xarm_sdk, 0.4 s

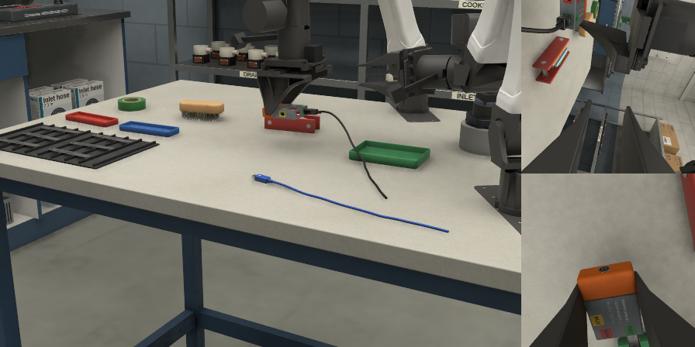R 377 -59 71, -4 3 -100, -60 -80 0, 44. L 224 -13 134, 72 -69 -11, 7 -9 99, 30. Camera 469 1230 365, -5 -95 -31, -100 5 -1
right.set_servo_cartesian([376.9, -58.8, 70.7, 179.9, 2.6, -37.1])
right.set_gripper_position(503)
left.set_servo_cartesian([223.9, -13.1, 134.4, 96.2, -1.0, 45.9])
left.set_gripper_position(339)

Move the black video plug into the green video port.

right.set_servo_cartesian([387.5, -44.7, 25.2, 179.4, 1.1, -28.4])
right.set_gripper_position(447)
left.set_servo_cartesian([223.1, -7.1, 133.0, 96.9, -1.7, 47.2])
